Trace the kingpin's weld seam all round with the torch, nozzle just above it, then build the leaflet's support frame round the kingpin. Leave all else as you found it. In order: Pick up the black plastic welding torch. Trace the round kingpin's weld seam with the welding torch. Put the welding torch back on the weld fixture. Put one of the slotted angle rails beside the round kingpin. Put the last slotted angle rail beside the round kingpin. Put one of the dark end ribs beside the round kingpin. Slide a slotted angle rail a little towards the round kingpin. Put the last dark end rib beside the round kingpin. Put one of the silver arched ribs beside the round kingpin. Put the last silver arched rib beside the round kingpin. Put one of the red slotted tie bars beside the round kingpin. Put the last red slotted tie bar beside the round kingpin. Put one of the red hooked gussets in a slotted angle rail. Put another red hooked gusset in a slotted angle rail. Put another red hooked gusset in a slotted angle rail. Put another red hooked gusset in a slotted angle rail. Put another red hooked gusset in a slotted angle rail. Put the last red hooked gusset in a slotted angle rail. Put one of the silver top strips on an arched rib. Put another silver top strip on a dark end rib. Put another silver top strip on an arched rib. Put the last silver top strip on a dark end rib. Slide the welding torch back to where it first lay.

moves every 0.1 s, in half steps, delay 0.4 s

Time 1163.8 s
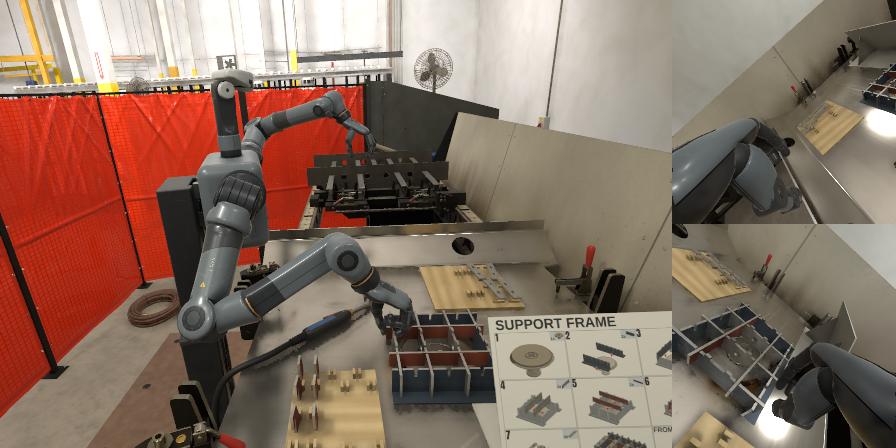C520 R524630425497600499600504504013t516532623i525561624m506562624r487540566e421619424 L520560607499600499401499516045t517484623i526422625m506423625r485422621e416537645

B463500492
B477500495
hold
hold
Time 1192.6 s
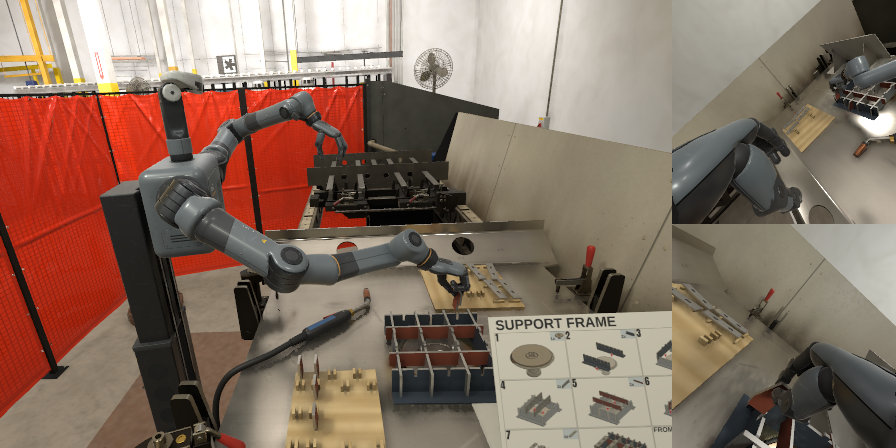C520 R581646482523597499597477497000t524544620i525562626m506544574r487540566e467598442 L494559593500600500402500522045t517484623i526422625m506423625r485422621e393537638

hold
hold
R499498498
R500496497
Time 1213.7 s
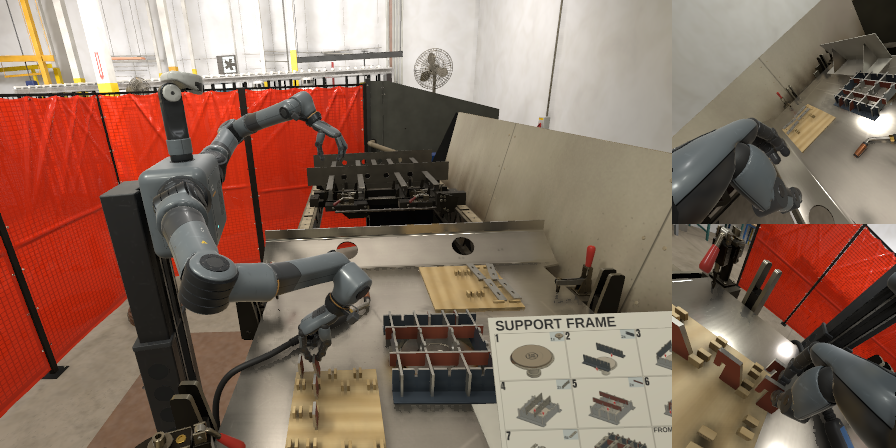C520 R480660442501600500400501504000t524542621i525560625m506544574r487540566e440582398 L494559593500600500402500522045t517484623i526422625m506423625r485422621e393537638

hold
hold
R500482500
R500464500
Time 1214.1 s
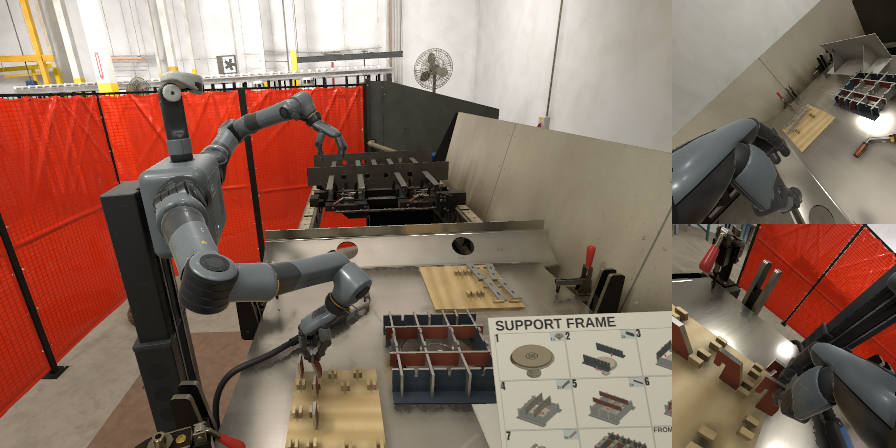C520 R480660442501600500400501504000t523544621i525562625m506544574r487540566e440582398 L494559593500600500402500522045t517484623i526422625m506423625r485422621e393537638

R502444499
R499432498
R503424497
R506428498500502500500
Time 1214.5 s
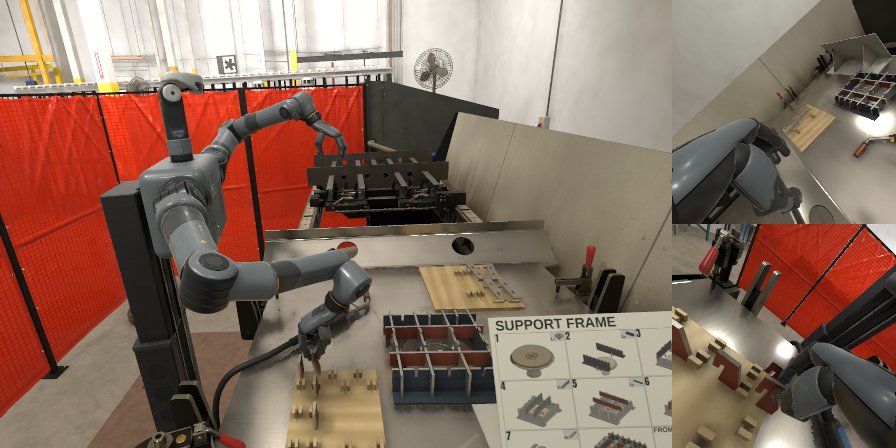C520 R480658442501600500400501504000t523544621i525562625m506544574r487540566e439581398 L494559593500600500402500522045t517484623i526422625m506423625r485422621e393537638

R512450495500514500500
R515474493501526502500
R519490492500534503500
R519496492498538501500
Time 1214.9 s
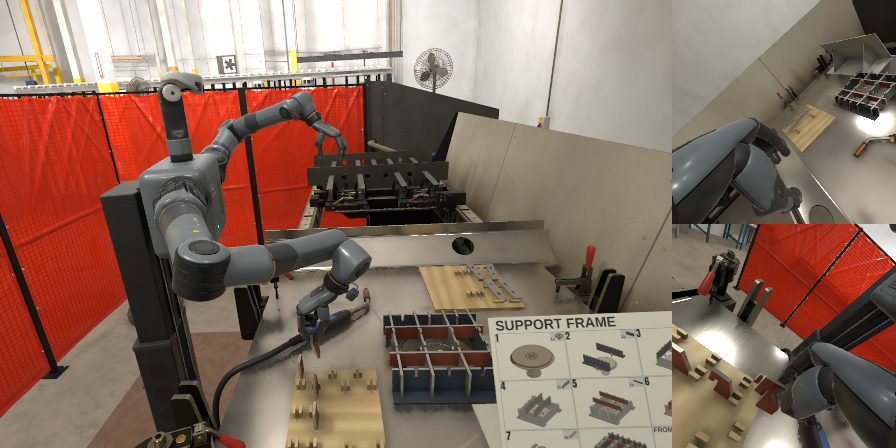C520 R481643442501600500400501504000t523544621i525562625m506544574r487540566e439574396 L494559593500600500402500522045t517484623i526422625m506423625r485422621e393537638

R522498492500538500500
R521500490500538500500e499488498
R522500489500538500500
R524500491502536499500
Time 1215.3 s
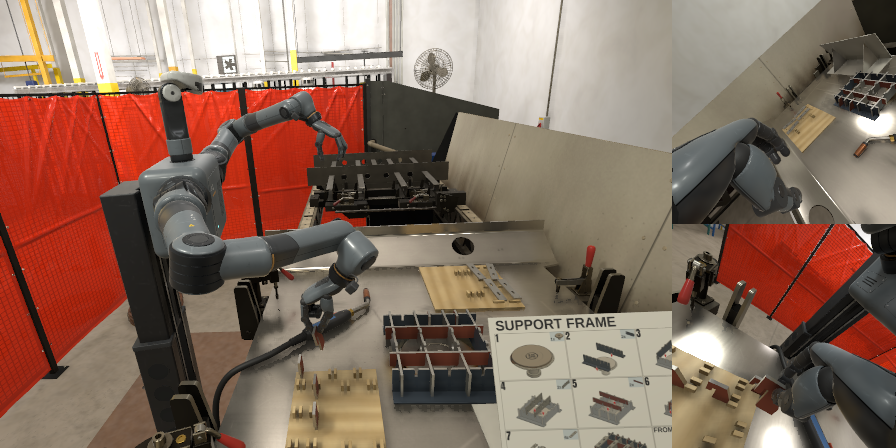C520 R484638441500600499403501524000t523544621i525562625m506544574r487540566e438570395 L494559593500600500402500522045t517484623i526422625m506423625r485422621e393537638

R524502491502536499500
R522502489500538500500
R522500489500538500500
R524500491500536500500
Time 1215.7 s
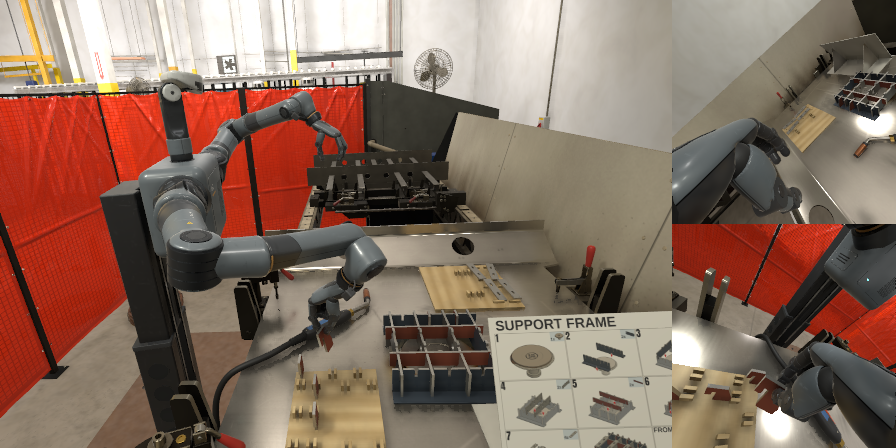C520 R489638439500600499413501550000t523544621i525562625m506544574r487540566e437568395 L494559593500600500402500522045t517484623i526422625m506423625r485422621e393537638

R522500492499536498500
R522500492499536498500
R524500491500538500500
R522500489500538500500
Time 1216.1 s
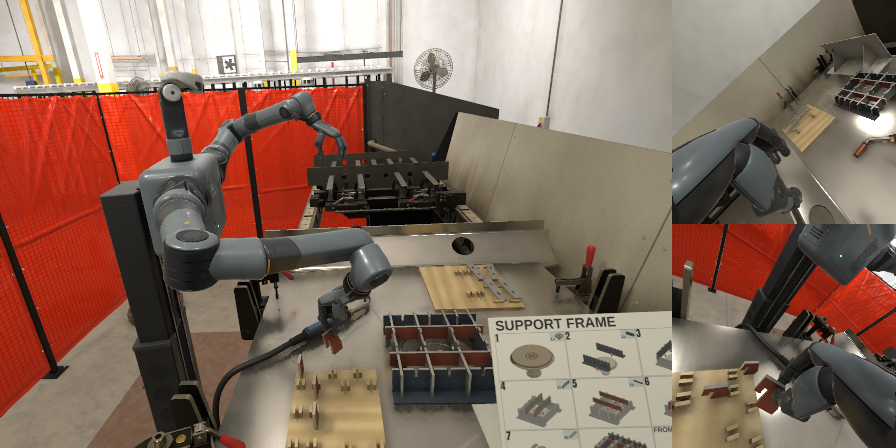C520 R495638437500600499431501572000t523544621i525562625m506544574r487540566e436568394 L494559593500600500402500522045t517484623i526422625m506423625r485422621e393537638

R522500489500536500500
R524500491500536500500
R522500492502538499500
R522500492500538497500
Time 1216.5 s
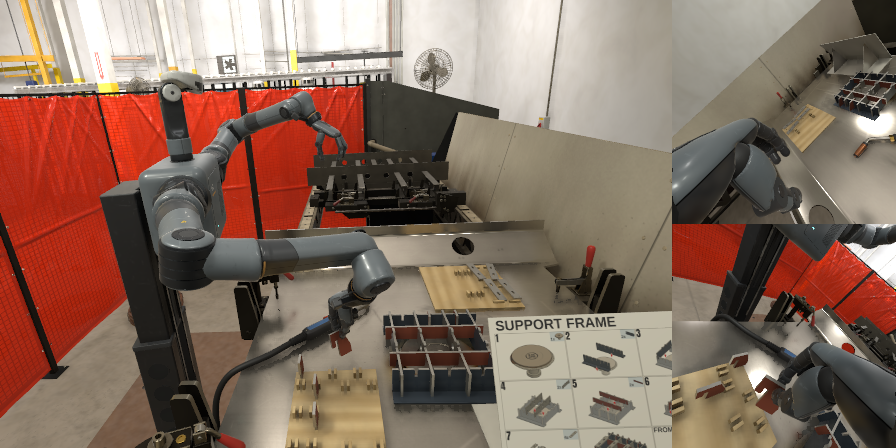C520 R500639435500600499453501588000t523544621i525562625m506544574r487540566e435567393 L494559593500600500402500522045t517484623i526422625m506423625r485422621e393537638

R522500489499536498500
R524500491500536500500e495484497
R524500491500538500500
R524500491500538500500
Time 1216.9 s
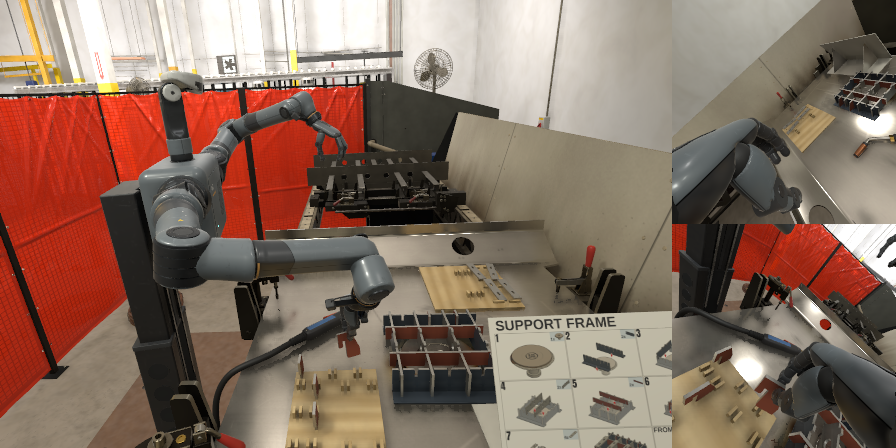C520 R505639433500600499479501598000t523544621i525562625m506544574r487540566e433566393 L494559593500600500402500522045t517484623i526422625m506423625r485422621e393537638

R522500492500536500500
R524498491499536498500
R522500489499538498500
R522502489500538500500
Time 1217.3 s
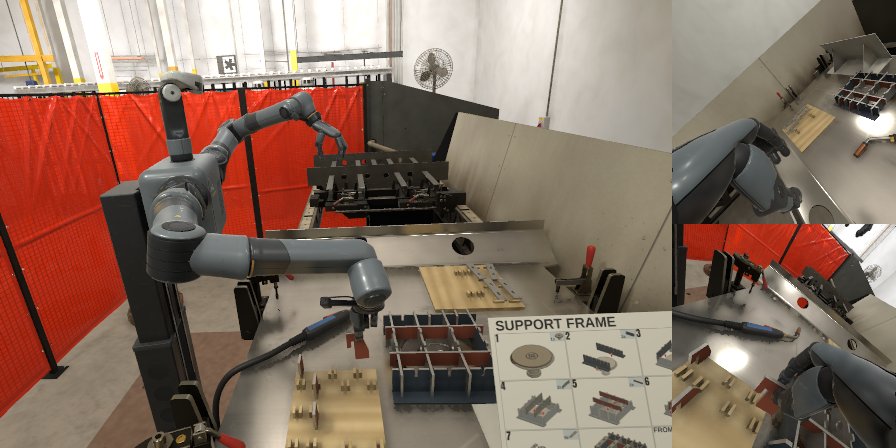C520 R510639431499600499507501600000t523544621i525562625m506544574r487540566e431563392 L494559593500600500402500522045t517484623i526422625m506423625r485422621e393537638

R524500491500536500500
R524498491500536500500
R524500491502538499500
R522500492499538498500
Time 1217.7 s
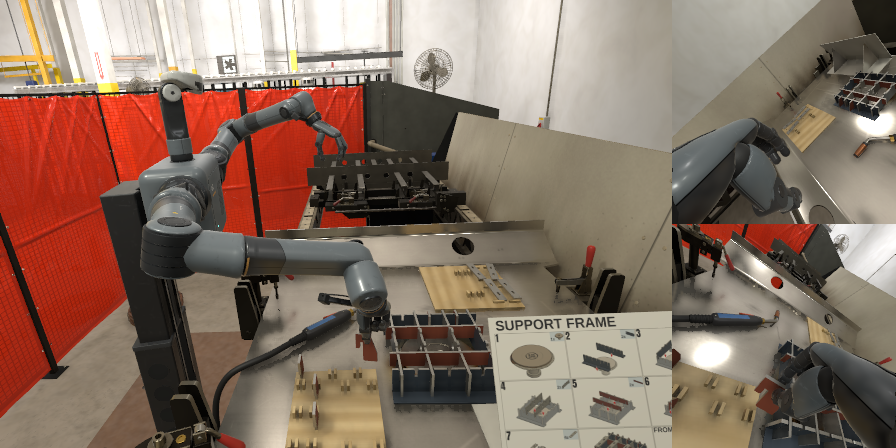C520 R515639429499600499534502594000t523544621i525562625m506544574r487540566e430561391 L494559593500600500402500522045t517484623i526422625m506423625r485422621e393537638

R522500492499536498500
R524498491499536498500
R524500491500538500500
R524500491500538500500
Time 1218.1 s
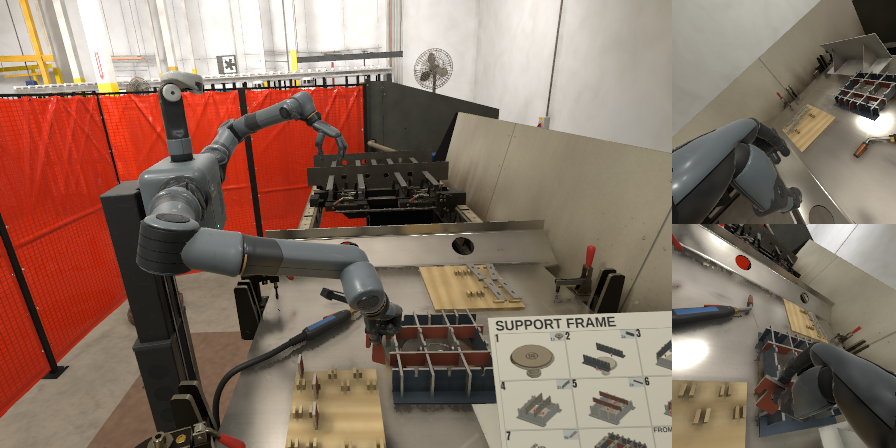C520 R520640427498600500559501581000t523544621i525562625m506544574r487540566e429559391 L494559593500600500402500522045t517484623i526422625m506423625r485422621e393537638

R524502491499538498500
R524500491499538498500
R524500491500538500500
R524500491500538500500
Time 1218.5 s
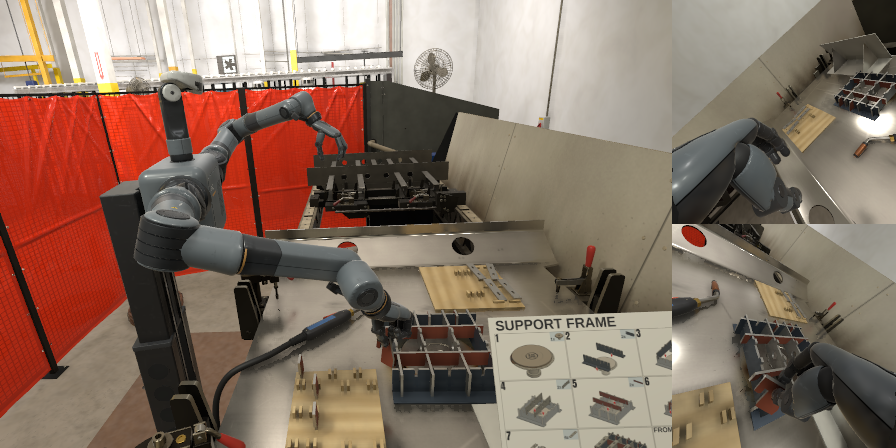C520 R525639425498600500579502562000t523544621i525562625m506544574r487540566e429557391 L494559593500600500402500522045t517484623i526422625m506423625r485422621e393537638

R525500492499538498500
R524498491500536497500
R519500492500538497500
R516500494500538500500
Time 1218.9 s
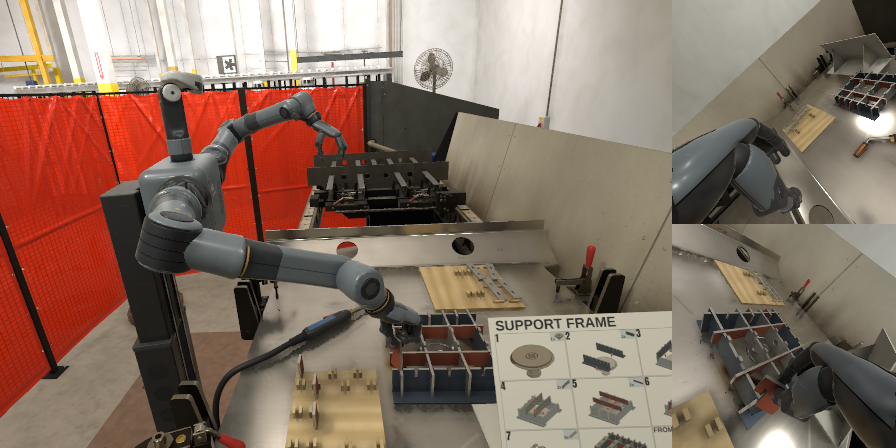C520 R530640423497600500593502538000t523544621i525562625m506544574r487540566e430558391 L494559593500600500402500522045t517484623i526422625m506423625r485422621e393537638

R513502494500534500500e511514504
R513506494499526498500e508516504
R513518497500514500500
R512528498
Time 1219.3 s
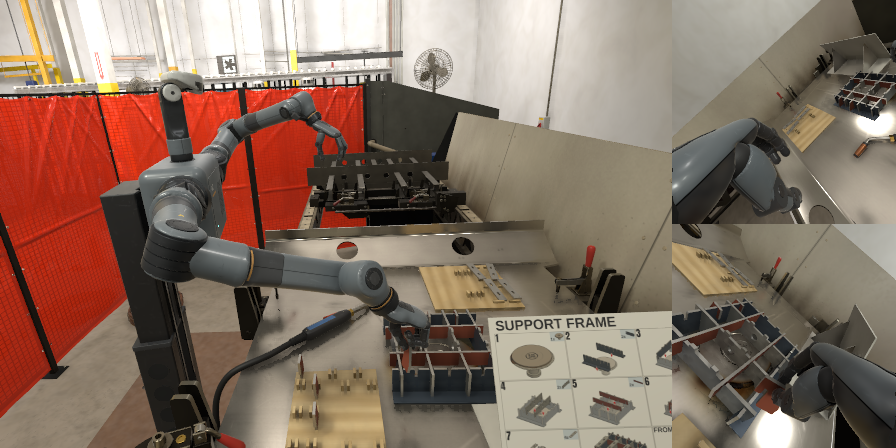C520 R535640421498600500599502511000t523544621i525562625m506544574r487540566e431562392 L494559593500600500402500522045t517484623i526422625m506423625r485422621e393537638

R509516498
R502508499499500498500
hold
hold
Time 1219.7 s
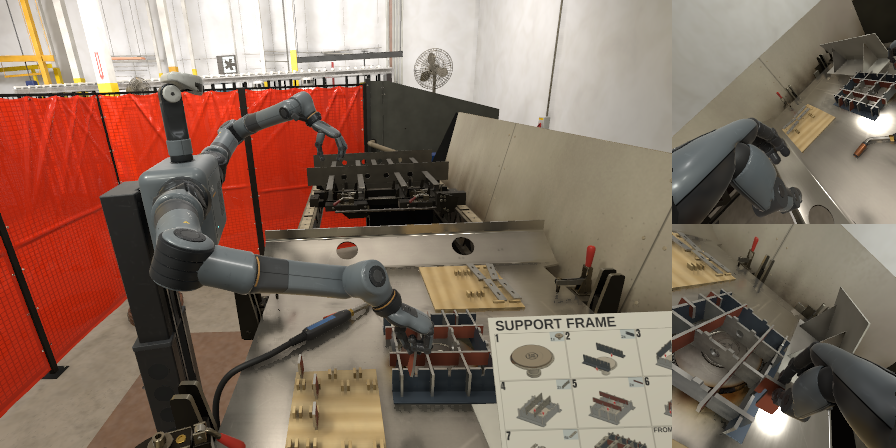C520 R538643420498600501600502495000t523544621i525562625m506544574r487540566e433567392 L494559593500600500402500522045t517484623i526422625m506423625r485422621e393538638

hold
hold
R500500500500500494500
R500500500499498490500
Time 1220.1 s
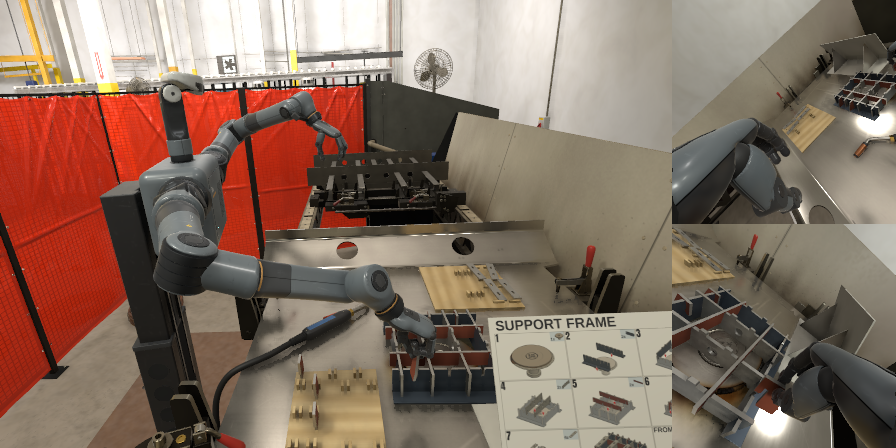C520 R539645420498600501600502495000t523544621i525562625m506544574r487540566e434569393 L494559593500600500402500522045t517484623i526422625m506423625r485422621e393537638

R498502501501498486500
R498500504501498483500
R498502504500498484500
R500502503501498489500
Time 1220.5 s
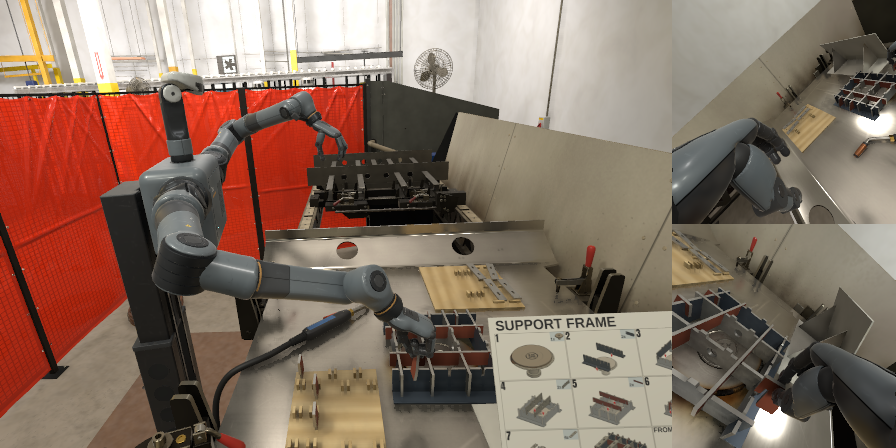C520 R539645420501600501600499495000t523544621i525562625m506544574r487540566e433569393 L494559593500600500402500522045t517484623i526422625m506423625r485422621e393537638

R500500500502498493500
hold
hold
hold
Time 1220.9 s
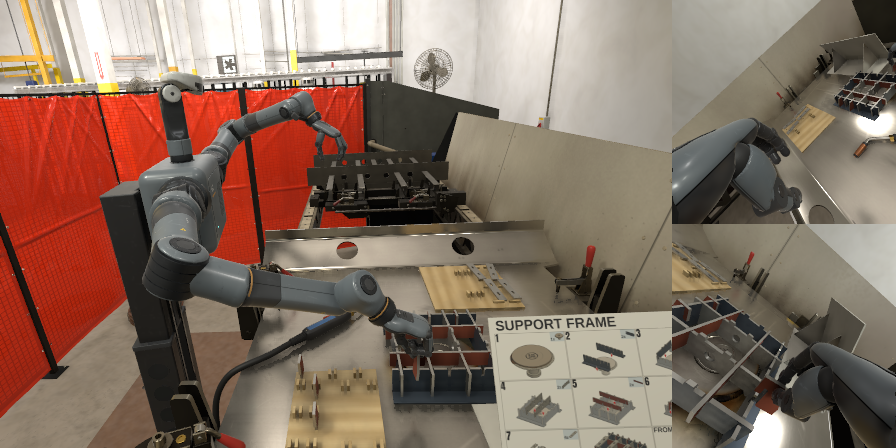C520 R539645420512599501599488497000t523544621i525562625m506544574r487540566e430570392 L494559593500600500402500522045t517484623i526422625m506423625r485422621e393537638

R498510501
R498520501502500499500
R500526500
R500522500502500499500
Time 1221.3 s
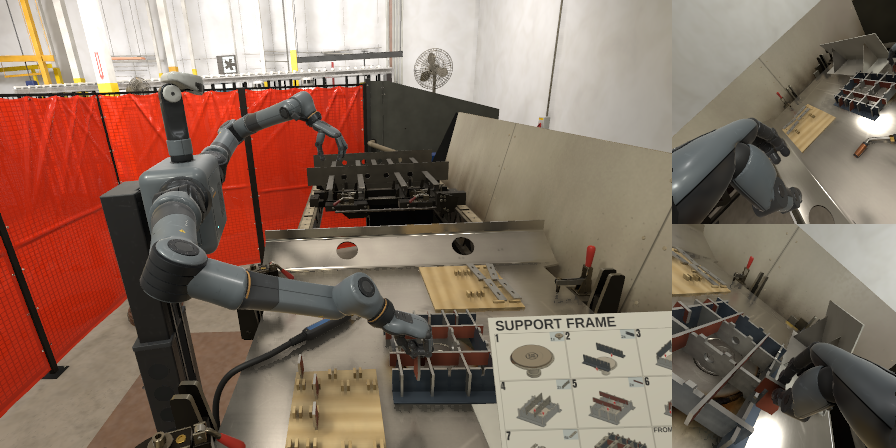C520 R539645420514599502599486498000t523544621i525562625m506544574r487540566e429571391 L494559593500600500402500522045t517484623i526422625m506423625r485422621e393537638

R500520500500500497500
R500514500
R498514501
R498512501
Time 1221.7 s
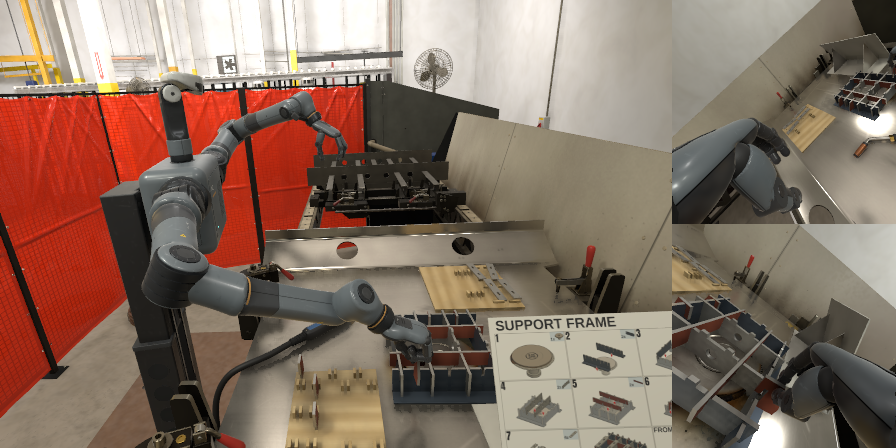C520 R539649420514599503599486498000t523544621i525562625m506544574r487540566e429574392 L494559593500600500402500522045t517484623i526422625m506423625r485422621e393537638

hold
hold
hold
hold
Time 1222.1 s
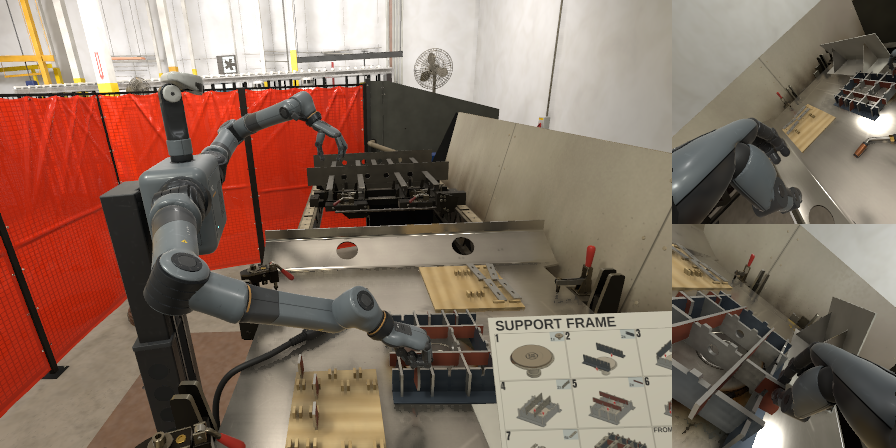C520 R539653420515599503599485498000t523544621i525562625m506544574r487540566e428578392 L494559593500600500402500522045t517484623i526422625m506423625r485422621e393537638

hold
R500506500503500500500
R500512500503502500500
R498512501
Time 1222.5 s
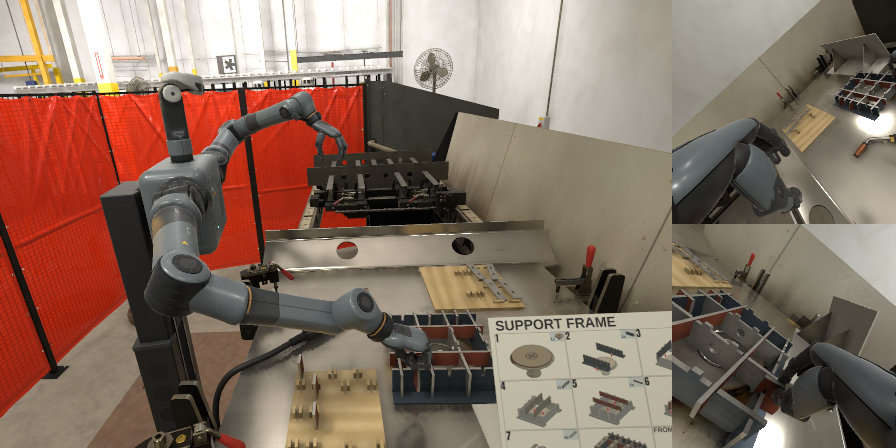C520 R539654420515599503599485498000t523544621i525562625m506544574r487540566e428579393 L494559593500600500402500522045t517484623i526422625m506423625r485422621e393537638

R500508503
R501508504501500502500
R500508506
R498510504
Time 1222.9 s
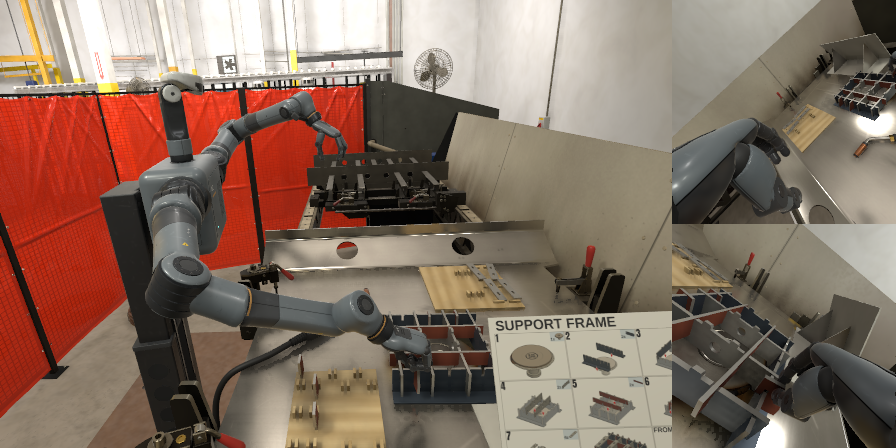C520 R539655420515599504599485497000t523544621i525562625m506544574r487540566e428580393 L494559593500600500402500522045t517484623i526422625m506423625r485422621e393537638

R498512504
hold
R500502500
hold
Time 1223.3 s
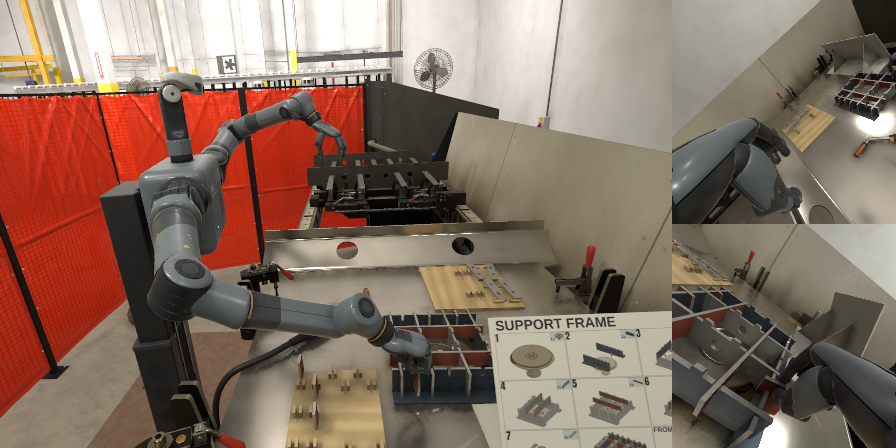C520 R539657421515599504599486496000t523544621i525562625m506544574r487540566e429581393 L494559592500600500402500522045t517484623i526422625m506423625r485422621e393537638

hold
hold
R500504500
R500508500
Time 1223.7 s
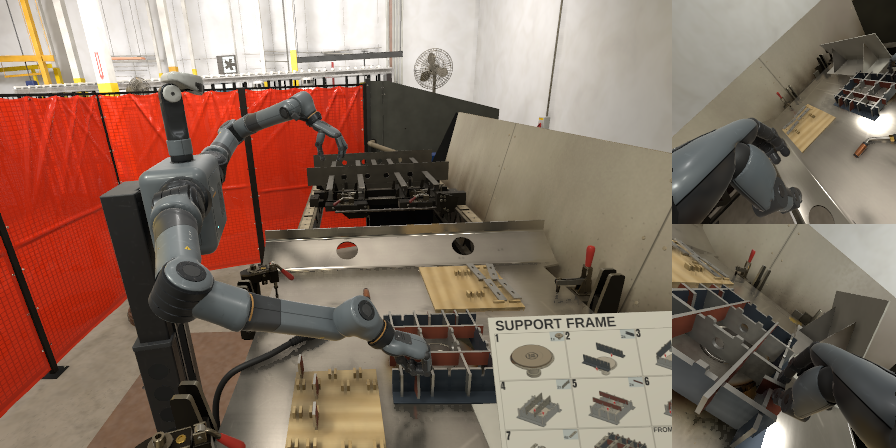C520 R539659421514599504599486496000t523545621i525562625m506544574r487540566e429582394 L494559593500600500402500522045t517484623i526422625m506423625r485422621e393537638

R501510502500500503500
R500510503
R500508503
hold
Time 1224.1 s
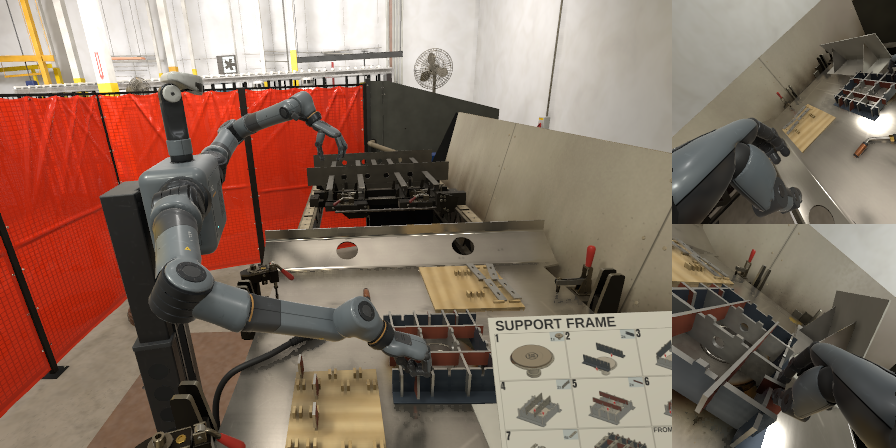C520 R539659421514599504599486496000t523545621i525562625m506544574r487540566e429583394 L494559593500600500402500522045t517484623i526422625m506423625r485422621e393537638

hold
hold
hold
hold
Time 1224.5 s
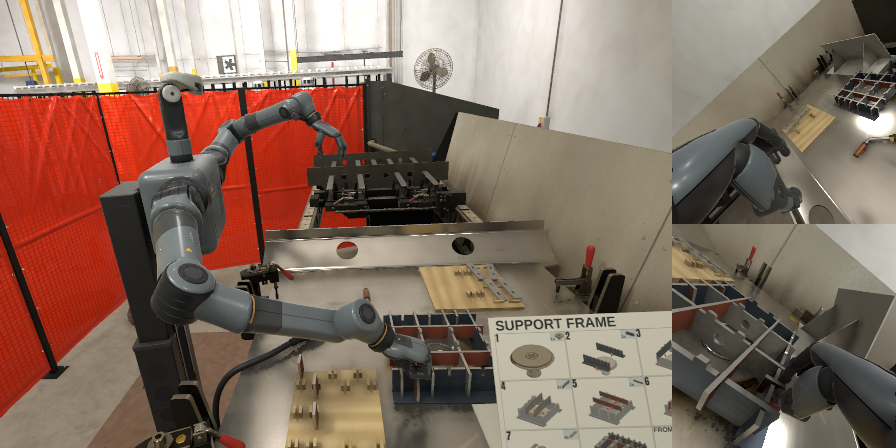C520 R539661421513599504599487496000t523544621i525562625m506544574r487540566e429584394 L494559592500600500402500522045t517484623i526422625m506423625r485422621e393537638

Rt499491503i500499500
Rt501492502
Rt503492502
Rt501495501i500501500
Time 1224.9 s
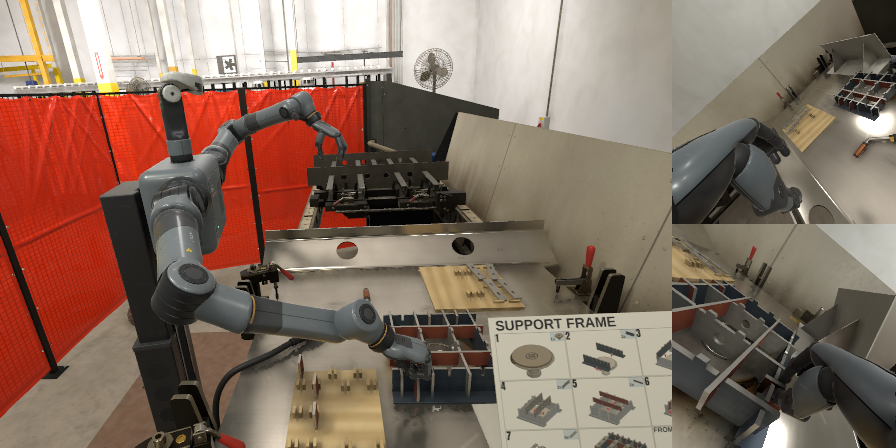C520 R539661421513599504599487496000t523544621i525562625m506544574r487540566e429584394 L494559592500600500402500522045t517484623i526422625m506423625r485422621e393537638

Rt500495500
Rt498497500i500502500
Rt498498499
Rt497496500
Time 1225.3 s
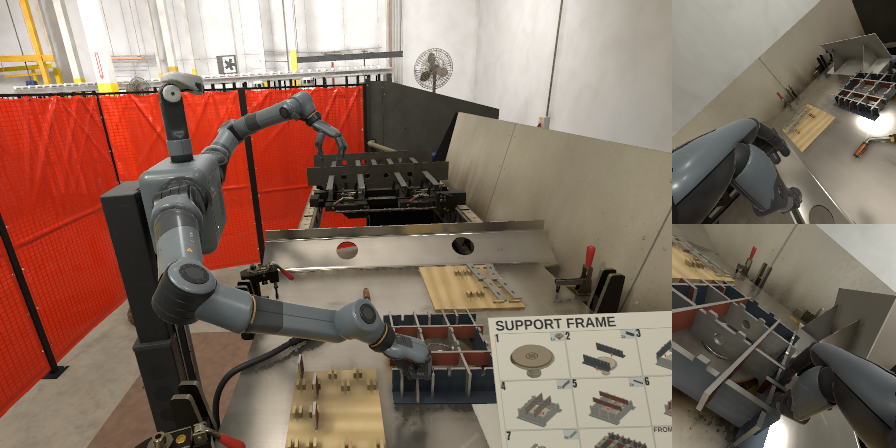C520 R539661421513599504599487496000t524537623i525562625m506544574r487540566e430584394 L494559593500600500402500522045t517484623i526422625m506423625r485422621e393537638

Rt497494501i500500499
Rt497490502i500499499
Rt498488503i500498500
Rt499489502i500498500
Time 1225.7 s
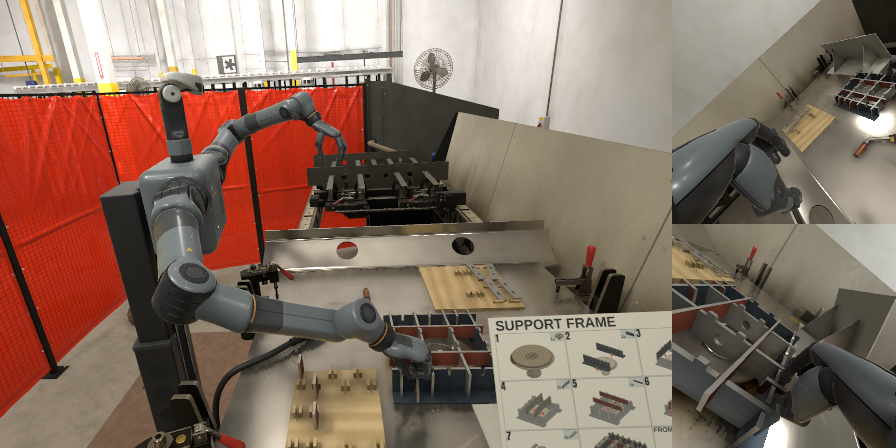C520 R539661421513599504599487496000t523537622i525563625m506544574r487540566e430584394 L494559593500600500402500522045t517484623i526422625m506423625r485422621e393537638

Rt501490502i500498500
R496500498t502490501i500499500
R496484498t503490501
R496464498t502490502i500500501
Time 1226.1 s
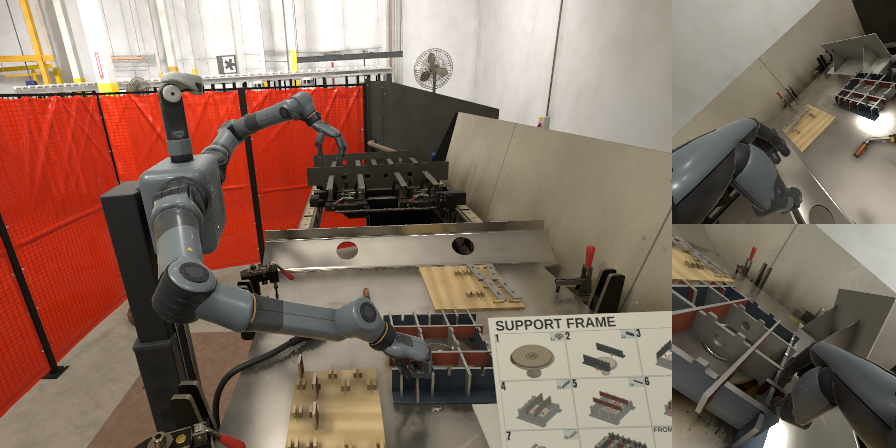C520 R539660421513599504599487496004t521532623i525561624m506544574r487540566e430583394 L494559593500600500402500522045t517484623i526422625m506423625r485422621e393537638

R496444498t501491502i500502501
R497438500t498494501
R500446500t497497500e502454493
R502466499
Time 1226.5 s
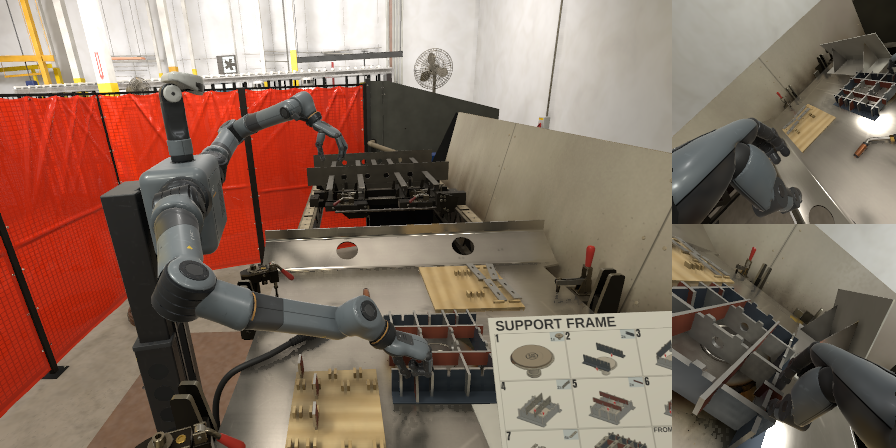C520 R539658421513599504599487496009t524526624i525560624m506544574r487540566e430582394 L494559593500600500402500522045t517484623i526422625m506423625r485422621e393537638

R502484499
Rt499500500
hold
R499498498
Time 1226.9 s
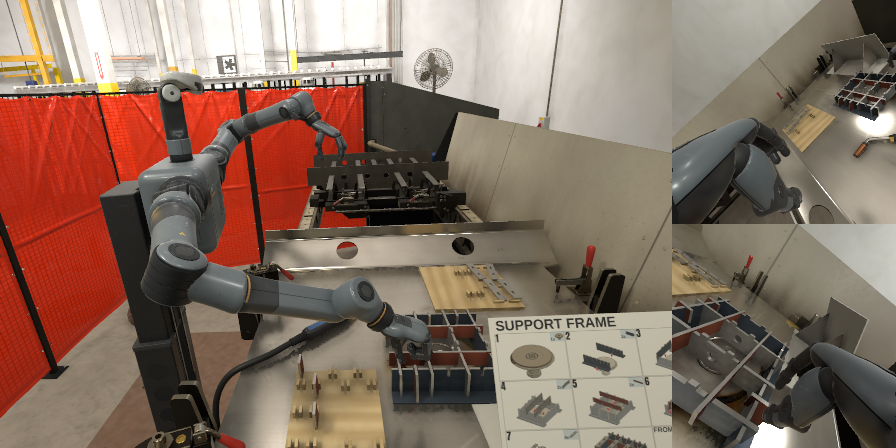C520 R539647421513599504599487496017t522519626i525562625m506544574r487540566e429573392 L494559593500600500402500522045t517484623i526422625m506423625r485422621e393537638

R500498500
Re490526501
Re484550503
Re478558505
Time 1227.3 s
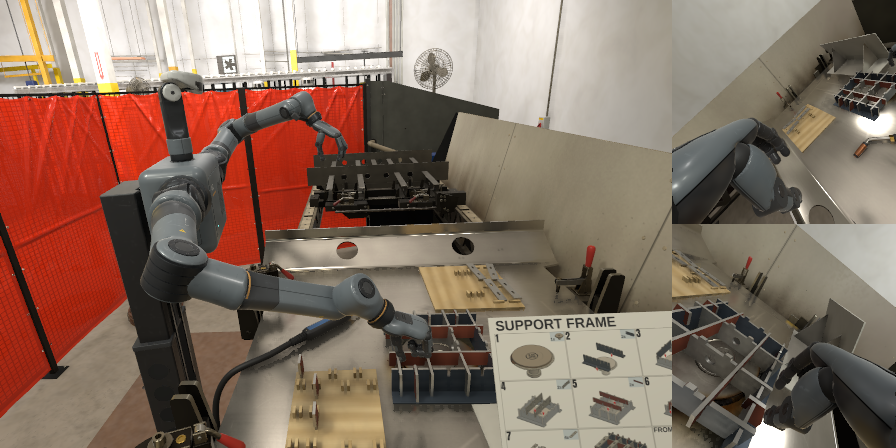C520 R539646421513599504599487496018t521519625i525562625m506544574r487540566e429571392 L494559593500600500402500522045t517484623i526422625m506423625r485422621e393537638

R500500500e481564511
R498500501e482568515
R500500503e482574523
Re486578530
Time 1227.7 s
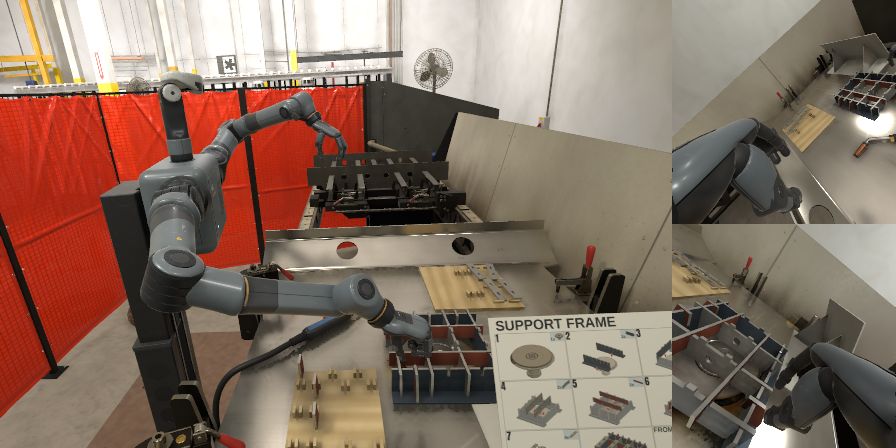C520 R539645421513599504599487497018t521519625i525562625m506544574r487540566e427576392 L494559593500600500402500522045t517484623i526422625m506423625r485422621e393537638

Re490578537
R500500503e492578543
R500500503e496574551
R500500503501500502500e501568554
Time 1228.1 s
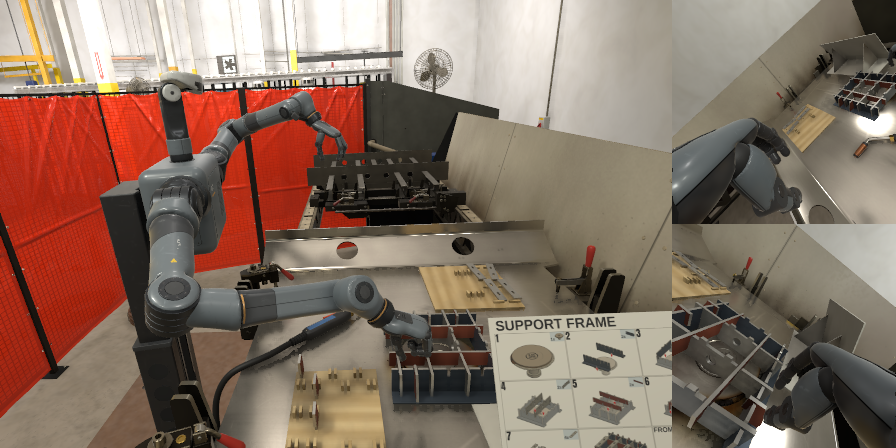C520 R539645421513599504599487497018t521519625i525562625m506544574r487540566e423590395 L494559593500600500402500522045t517484623i526422625m506423625r485422621e393537638

Re502540537
hold
hold
hold
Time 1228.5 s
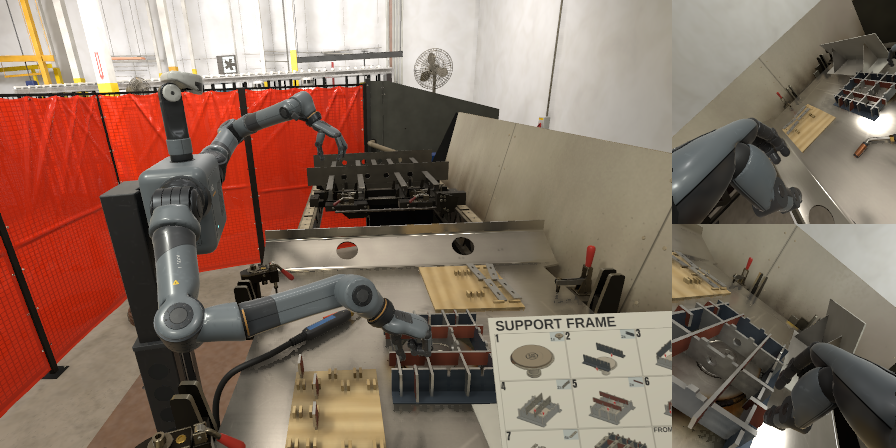C520 R539645421513599504599487496018t521519625i525562625m506544574r487540566e421607404 L494559593500600500402500522045t517484623i526422625m506423625r485422621e393537638

hold
R486500496498500501500
R471498490
R452498483500500503500
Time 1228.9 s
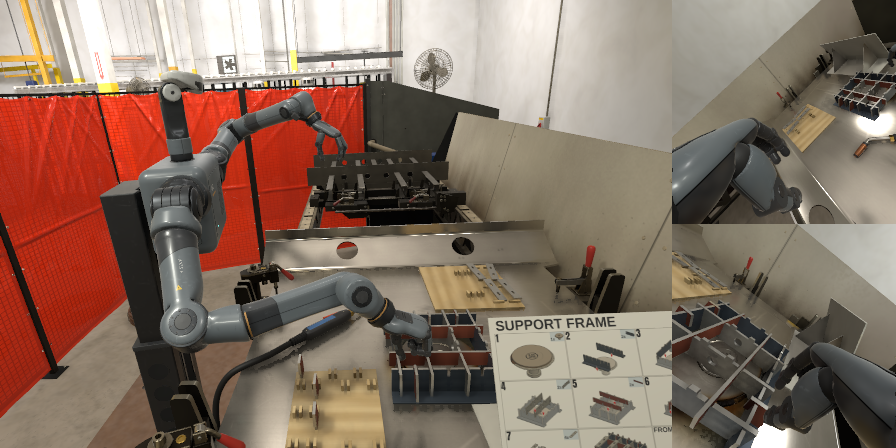C520 R539646421513599504599487496018t521519625i525562625m506544574r487540566e421612409 L494559593500600500402500522045t517484623i526422625m506423625r485422621e393537638

R437498478498500504500
R422498469500498506500
R412498467500498506500
R406498466498500507500
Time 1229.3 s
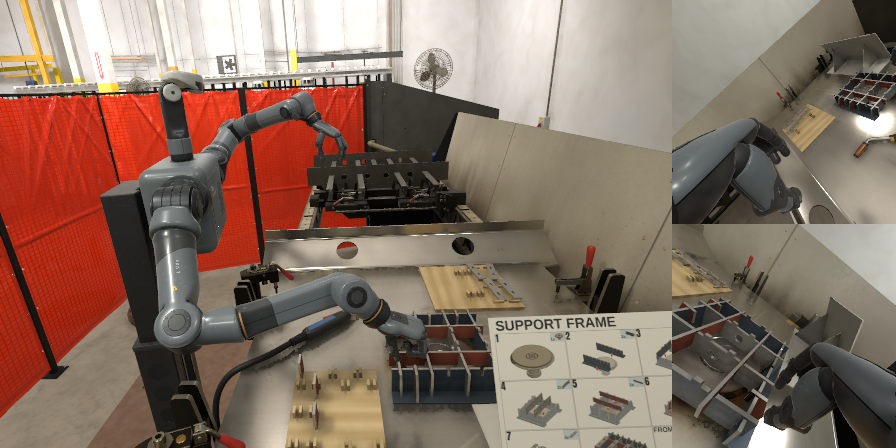C520 R535645419512599504599488496018t521519625i525562625m506544574r487540566e418612408 L494559593500600500402500522045t517484623i526422625m506423625r485422621e393537638

R404498466499500508500
R402496465499498508500
R404496466498498507500
R406498466498500507500
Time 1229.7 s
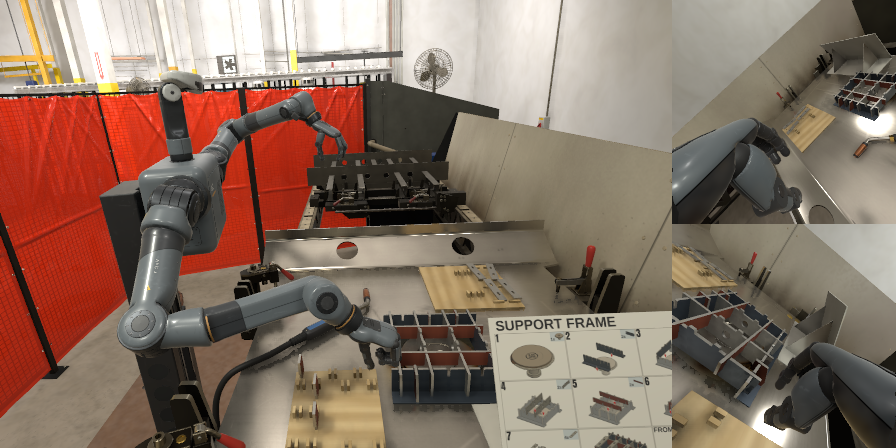C520 R518645413509600502600491497018t521519625i525562625m506544574r487540566e404609403 L494559593500600500402500522045t517484623i526422625m506423625r485422621e393537638

R408500468499500508500
R421510472499500508500
R439522478
R466532487
